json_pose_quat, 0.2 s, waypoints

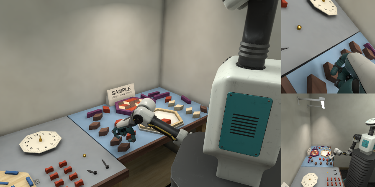R 460 -267 48, 0 -1 -100, 100 -8 0, 29, tips 16 17 107, 16 77 108, 6 44 74, -10 40 66, -22 39 59. Base. Camera 30 646 730, 33 -86 -39, -93 -37 2
{"arm": {"position": [0.460, -0.267, 0.048], "rotation": [0.002, 0.734, 0.679, -0.003], "gripper": 0.029, "thumb": [0.016, 0.017, 0.107], "index": [0.016, 0.077, 0.108], "middle": [0.006, 0.044, 0.074], "ring": [-0.010, 0.040, 0.066], "little": [-0.022, 0.039, 0.059]}, "base": [0.000, 0.000, 0.000]}

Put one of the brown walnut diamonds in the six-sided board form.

{"arm": {"position": [0.462, -0.263, 0.046], "rotation": [0.000, 0.728, 0.685, -0.001], "index": [0.016, 0.078, 0.108], "middle": [0.006, 0.043, 0.074], "little": [-0.021, 0.039, 0.059]}}
